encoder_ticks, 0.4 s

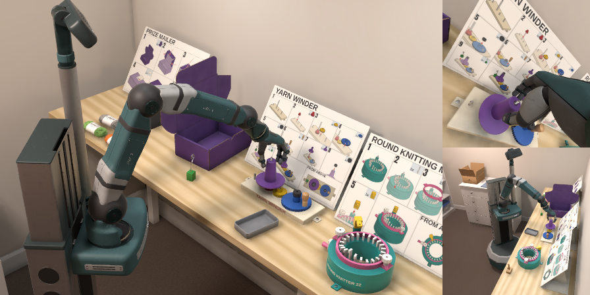R joints -32 18 101 24 0, 546 319 127, 0 0 -100, 85 53 0, 43, tips 15 18 125, 21 76 126, 4 76 126. Torso joints 478. Base. Camera 466 -1539 1313, -4 85 -52, 100 5 0
1686,2249,3199,2320,2046,43,15,18,125,21,76,126,4,76,126,478,0,0,2048

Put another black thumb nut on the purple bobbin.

1687,2215,3148,2405,2045,43,15,18,125,21,76,126,4,76,125,478,0,0,2048
